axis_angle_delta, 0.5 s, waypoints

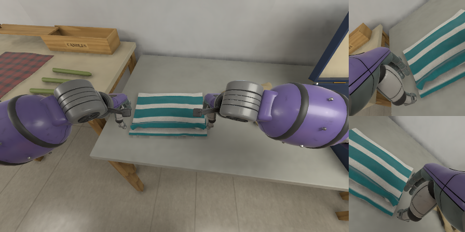R 473 -116 109, 0 0 -100, 100 0 0, 44, tips 15 17 124, 21 77 126, 4 76 125, -13 76 122. L 474 169 108, 0 0 -100, -100 0 0, 43, tips 15 -18 124, 21 -76 125, 4 -76 125, -13 -77 122. Base. Head 0 52. Camera 171 0 511, 62 0 -79, 0 -100 0

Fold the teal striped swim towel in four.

right position: 2.8 2.3 -4.4; rotation: -0.40 0.90 0.15 0.1; gripper: 3.7; thumb: 0.0 0.4 0.0; index: 0.0 -0.4 0.0; middle: 0.0 -0.3 0.0; ring: 0.0 -0.3 0.0
left position: 2.7 -2.5 -4.3; gripper: 3.7; thumb: 0.1 -0.6 0.0; index: 0.0 0.3 0.0; middle: 0.0 0.2 0.0; ring: 0.0 0.3 0.0
head: 0.0 -0.1
